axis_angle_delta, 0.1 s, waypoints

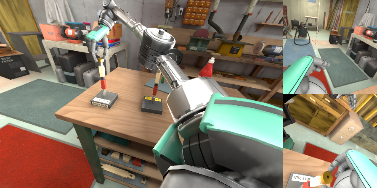R 558 -353 1166, 0 0 -100, -8 100 0, 19, tips 15 23 124, 15 71 125, 7 43 74, -10 40 66, -22 39 60. L 448 54 1235, 38 -65 -66, -91 -38 -15, 96, tips 15 12 123, 21 -106 124, 4 -106 125, -13 -107 122, -28 -104 102. Base. Head -52 30. Camera 109 -71 1320, 47 -68 -56, -78 -62 9

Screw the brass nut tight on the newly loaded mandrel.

right position: 0.0 -0.1 0.0; rotation: -0.07 -0.17 -0.98 0.6; gripper: 1.7; thumb: 0.0 0.2 0.0; index: 0.0 -0.3 0.0; middle: 0.0 0.0 -0.1; ring: 0.0 0.0 0.0; little: 0.0 0.0 0.0
left position: 0.0 0.0 0.0
base: 0.0 0.0 0.0
head: 0.1 0.0
